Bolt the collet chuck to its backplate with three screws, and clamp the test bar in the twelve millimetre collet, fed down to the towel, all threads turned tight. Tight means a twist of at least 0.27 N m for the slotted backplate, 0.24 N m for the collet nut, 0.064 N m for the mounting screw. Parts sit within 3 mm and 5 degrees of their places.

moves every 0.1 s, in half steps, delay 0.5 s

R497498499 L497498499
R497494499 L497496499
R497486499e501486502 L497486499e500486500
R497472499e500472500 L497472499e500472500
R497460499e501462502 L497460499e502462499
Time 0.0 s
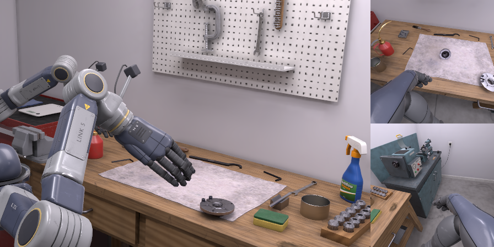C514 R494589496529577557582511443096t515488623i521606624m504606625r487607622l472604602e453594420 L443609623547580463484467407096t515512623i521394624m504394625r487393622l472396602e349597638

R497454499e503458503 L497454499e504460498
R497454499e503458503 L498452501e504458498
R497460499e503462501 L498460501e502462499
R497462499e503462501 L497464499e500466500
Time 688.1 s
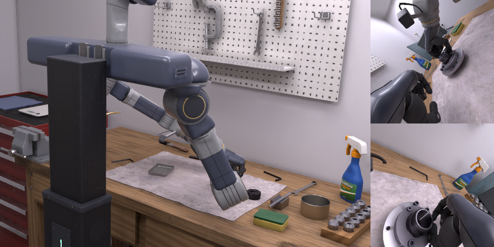C514 R551661658513599503596487525000t513536605i519555608m506545562r490543556l478542551e538637577 L531657699551586499433541562008t517469606i518436607m507456574r490460566l479461559e426583704

hold
hold
hold
R499498498t506520486i504482486
hold
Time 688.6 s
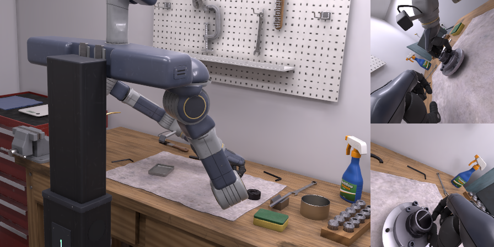C514 R551661658513599503596487523000t515536606i519555608m506545562r490543556l478542551e538637577 L531657699551586499433541562008t517469606i518436607m507456574r490460566l479461559e426583704

hold
hold
R496502502500492500500t505517490i503485490
R497504503500482500500t502507497i501494497
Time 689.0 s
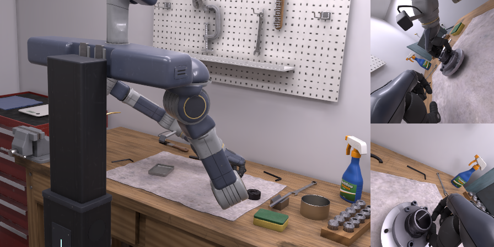C514 R551661658513599503596487523000t516536606i519555608m506545562r490543556l478542551e538637577 L531657699551586499433541562008t517469606i518436607m507456574r490460566l479461559e425583704

R496504502501472502500t500499500i500501500
R496504502499466503500t500498500i500502500
R496504500500462500500t500496500i500503500
R495502498500462500500t500495501i500504500e501500459
R495500498500464500500t500493503i499506500m500499505r500499504l500500502
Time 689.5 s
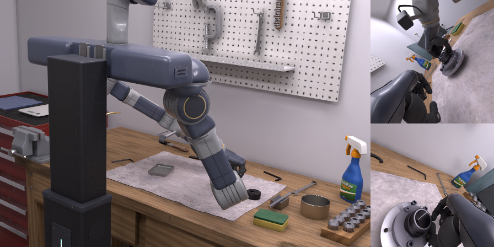C514 R551661658513599503596487525000t517536606i519555608m506545562r490543556l478542551e538637577 L531657699551586499433541562008t517469606i518436607m507456574r490460566l479461559e425583704

R497502499500464500500t500493502i499506500m500498507l501498505
R498502496500462500500t500494502i499503500m500499509r500497504l500499503
R500502496500462500500i499500500m500500506r500499505l501498505
R500502496500464500500t500496503i500499500m500501504r500499505e525482466
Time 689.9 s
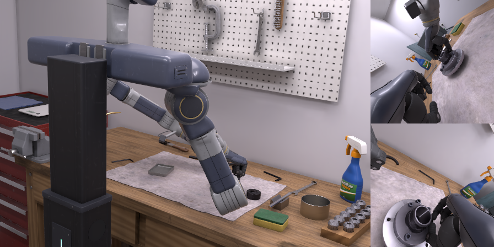C514 R551661659511599506587487547001t517535605i519557608m506545562r490543556l478542551e536638569 L531657699551586499433541562008t517469606i518436607m507456574r490460566l479461559e425583704

R500504496500464500500r500501503
R500504496500464500500r500500502l500500502
R501502497500464500500m500500501
R501502502500468500500
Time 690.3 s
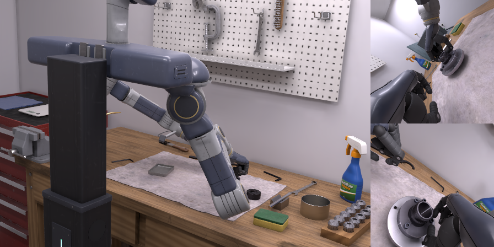C514 R551661659509599509568487572008t518530605i518564608m506543571r490540561l478540555e538637559 L531657699551586499433541562008t517469606i518436607m507456574r490460566l479461559e425583704

R502500506500476500500
R502500504500486500500
hold
Rt499500501
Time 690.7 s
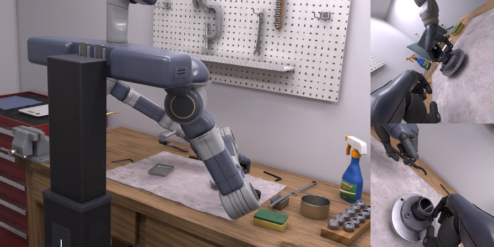C514 R551661658507599511549487586009t518529606i518563608m506544573r490540565l479539559e543633554 L531657699551586499433541562008t517469606i518436607m507456574r490460566l479461559e425583704

hold
Rt499504500i500496500
R499502498t500505500i501495500
Rt500505500i501495500
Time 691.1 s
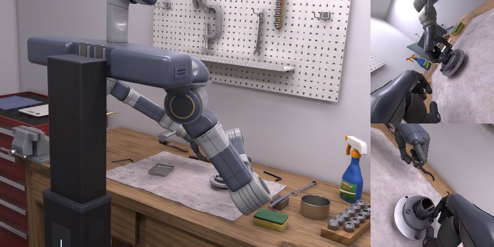C514 R551661659505599511533488594011t518527607i518563608m506543574r490540566l478539560e549628552 L531657699551586499433541562008t517469606i518436607m507456574r490460566l479461559e426583704

hold
Rt500502500i500500499
Rt500502500
Rt500498500i500498499
Rt501501498i501494498m500500499r500500499l501500499
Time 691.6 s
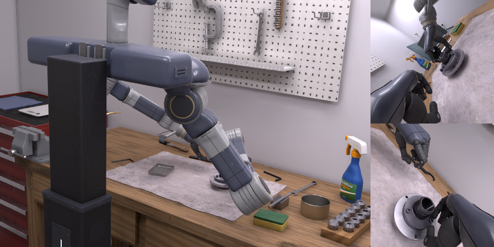C514 R551661659505599512533488594004t517532606i518559608m506543574r490540566l478539560e549628552 L531657699551586499433541562008t517469606i518436607m507456574r490460566l479461559e426583704

Rt501504497i501491496m500500497r500500497l501500497
Rt501507497i502491496m500500497
Ri501493497m500500497r500500497l501500497
Rt501507497i502492496m500500497r500500497
Ri501491496m500500497l500500498
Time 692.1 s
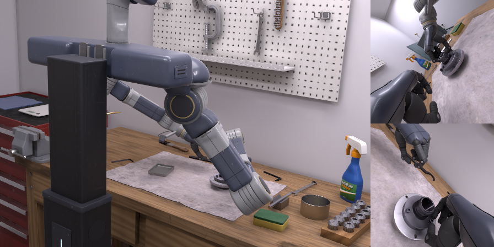C514 R551661659505599512533488594002t517534606i518559608m506544574r490540566l478539560e549628552 L531657699551586499433541562008t517469606i518436607m507456574r490460566l479461559e425583704

Rm500500497r500500497l500500498
Rt500507497m500500497l500500498
Rm500500497r500501497l500501498
hold
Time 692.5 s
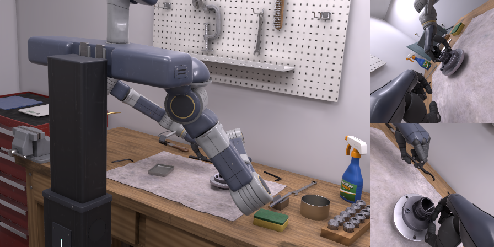C514 R551661660505599512533488594000t518535605i519556607m507544571r490540563l479539557e549628552 L531657699551586499433541562008t517469606i518436607m507456574r490460566l479461559e425583704

Rm500501498l500501498
hold
Rm500501498r500501499l500501499
hold
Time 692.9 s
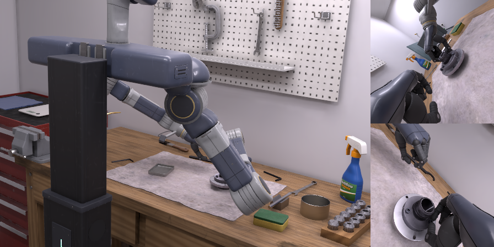C514 R551661660505599512533488594000t518535605i519555607m507544567r490540559l479539554e549628552 L531657699551586499433541562008t517469606i518436607m507456574r490460566l479461559e425583704

hold
Rr499501499
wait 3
Rt501505497i501496497m500500501r500500501l500500501
Rt500498500i500504500m500500502r500499502l500499502
Rt499498500i501505500m500500503r500499503
Rt497498500i504503500l501499502
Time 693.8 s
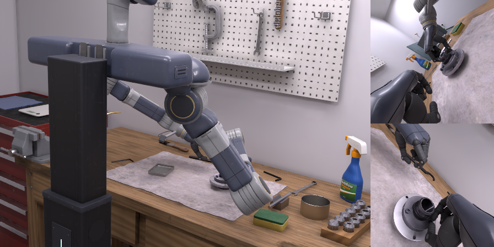C514 R551661660505599512533488594000t518536605i519555608m507545563r490542556l478541551e549628552 L531657699551586499433541562008t517469606i518436607m507456574r490460566l479461559e425583704

Rt493500500i506499500m500500502r500500502
Rt492501500i508497500m500500502l501500502
Rt494502500i505496500r500500501
Rt500505500i500494499m500500502r500500501
Rt505509498i495490496
Rt507511496i493488494r500500501
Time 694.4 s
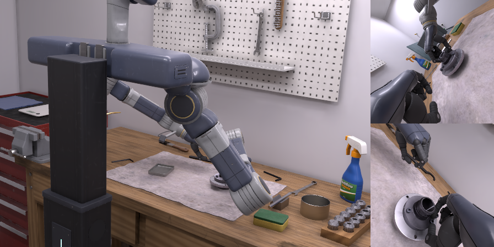C514 R551661659505599511533488594003t516534605i522560607m507545566r490541559l478540554e549628552 L531657699551586499433541562008t517469606i518436607m507456574r490460566l479461559e425583704

Rt507506498i495491496l500500501
Ri497495497
hold
Rt504502498
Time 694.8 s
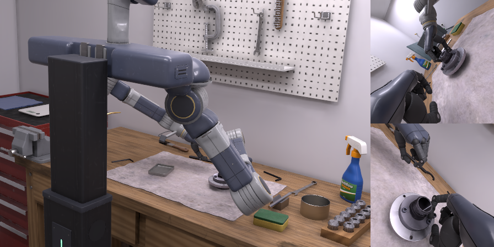C514 R552661659505599511533488594000t510538605i526555607m507545568r490541561l479540555e549628552 L532657699551586499433541562008t517469606i518436607m507456574r490460566l479461559e425583704

Rt505503497m500500501
hold
Rr500500501
Rt506503497
hold
Rt502493502i497507502
Rt501492502i497510503
Rt501492502i498510502
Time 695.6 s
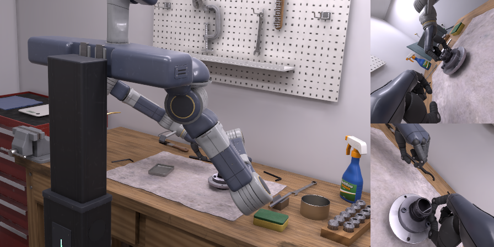C514 R552661660505599512533488594000t515543603i523549605m507545569r490541562l478540556e549628552 L531657699551586499433541562008t517469606i518436607m507456574r490460566l479461559e425583704

Rt498495501i501505500
Rt496498501i504501500
Rt494500500i506498500
Rt494501500i505497500
Rt498503499i501495499
Rt503507498i496492497
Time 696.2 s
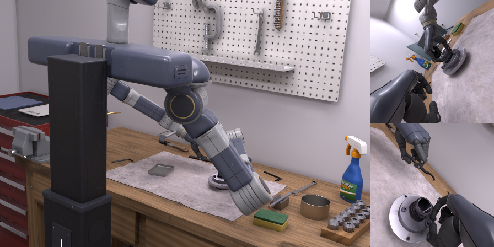C514 R551661659505599511533488594000t515536605i521558608m507545569r490541562l478540556e549628552 L531657699551586499433541562008t517469606i518436607m507456574r490460566l479461559e425583704

Rt508511496i494489495
Rt508508498i495491496
hold
hold
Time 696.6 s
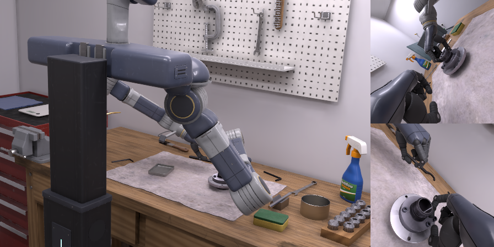C514 R551661659505599511533488594001t509535605i527558607m507545569r490541562l478540556e549628552 L531657699551586499433541562008t517469606i518436607m507456574r490460566l479461559e425583704

Rt505503498i499497498
hold
Rt506504497
Ri499496497
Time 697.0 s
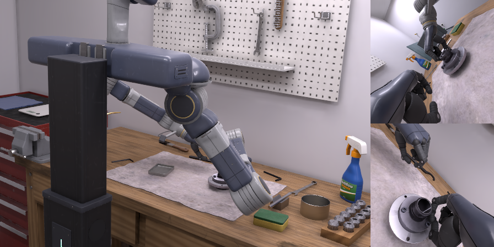C514 R551661659505599512533488594000t514543603i523549605m507545569r490541562l478540556e549628552 L531657699551586499433541562008t517469606i518436607m507456574r490460566l479461559e425583704

hold
Rt507505497
Rt505505497
Rt503501499i501500499
Rt502495501i501507501
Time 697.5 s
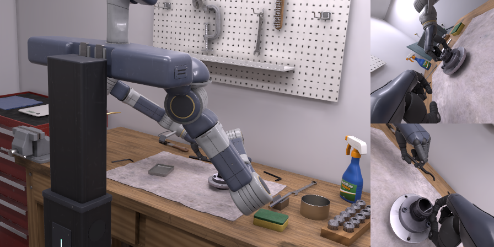C514 R551661659505599512533488594000t514542604i521550606m507545569r490541562l478540556e549628552 L531657699551586499433541562008t517469606i518436607m507456574r490460566l479461559e425583704

Rt501493501i501510501
Rt501493502
Rt501495501i499504501
Rt502498501
Rt502499500i498500500
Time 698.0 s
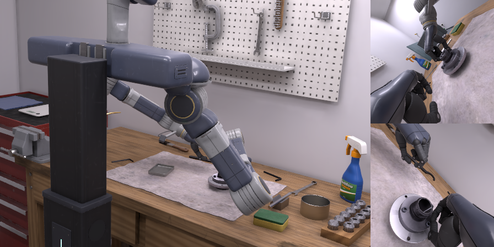C514 R551661659505599512533488594000t515541604i520550606m507545569r490541562l478540556e549628552 L531657699551586499433541562008t517469606i518436607m507456574r490460566l479461559e425583704

Rt500500501i500501500
Rt501499501i499501500m500499504r500500502l500500501
Ri499502501l501499503
Rt502497501i499502500m500499504r500500502
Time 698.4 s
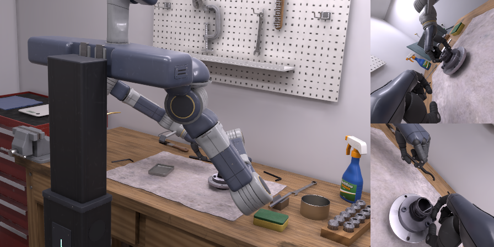C514 R551661659505599511533488594003t516534605i521560607m507545569r490541562l478540556e549628552 L532657699551586499433541562008t517469606i518436607m507456574r490460566l479461559e425583704

R497500499t502496501i499503500r500500502
Rt502496501l500500501
R497502499r500499501
Rt502497502
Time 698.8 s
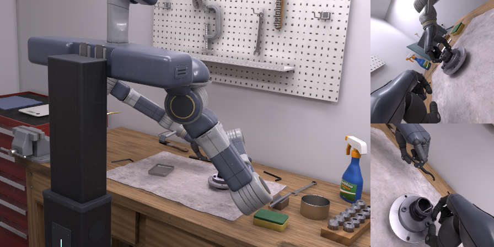C514 R551661659505599512533488594004t516533605i519561607m507544570r490541563l478540556e549628552 L532657699551586499433541562008t517469606i518436607m507456574r490460566l479461559e425583704

hold
R497498499
hold
hold
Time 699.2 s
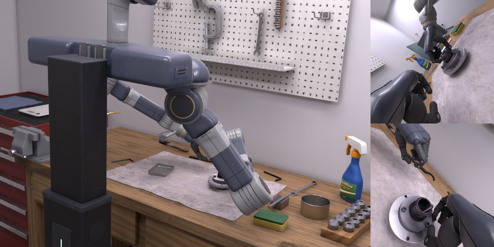C514 R552661659505599512533488594008t517530605i518564608m507543574r490541566l479539559e549628552 L532657699551586499433541562008t517469606i518436607m507456574r490460566l479461559e425583704

hold
Rt502499502
hold
Rt501504500i501495500
Rt500505500
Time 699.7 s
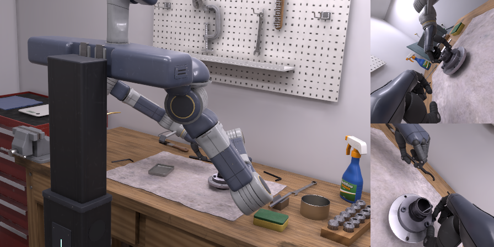C514 R552661659504599512533488594009t517529606i518564608m507543574r490540566l479539560e549628552 L531657699551586499433541562008t517469606i518436607m507456574r490460566l479461559e425583704

R497502499i500495500
Ri500495500
Rt501497500i500495500
Ri501495500
Rt501497500i501495500
R499500498t501501500i500499499
Rt501505499i500498498m500500498r500500498l500500498
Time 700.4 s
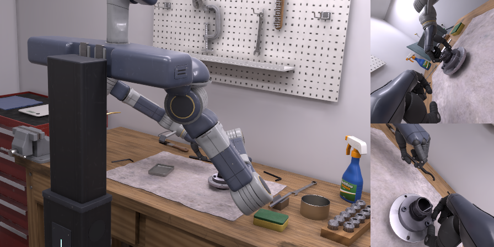C514 R551661659504599511532488594004t517533607i518559608m507543574r490540566l479539560e549628552 L531657699551586499433541562008t517469606i518436607m507456574r490460566l479461559e425583704

Rt501509497i501494496m500500497r500500497
Rt501510496i501493496m500500497r500500497l501500497
R498500501t501508497i501494497m500500497r500500497
R497502499t502507498i501495498m500500497r500500497l501501498
